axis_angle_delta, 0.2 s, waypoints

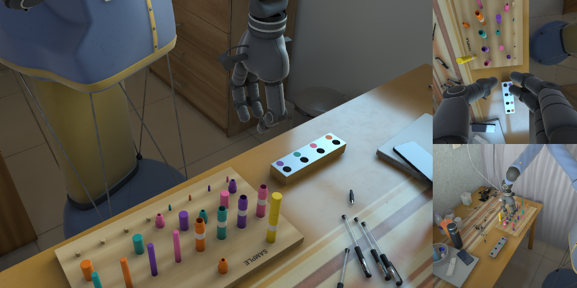R 647 -187 227, -4 3 -100, -87 48 5, 22, tips 0 -26 175, 15 19 177, -15 19 177. Base. Camera 946 -753 686, -44 63 -64, 82 57 0

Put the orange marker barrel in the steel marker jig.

position: 0.0 -4.0 -0.7; rotation: -0.11 0.03 0.99 5.5; gripper: 0.8; thumb: 0.0 1.2 -0.3; index: 0.0 -0.7 -0.2; middle: 0.0 -0.7 -0.2
base: 0.0 0.0 0.0
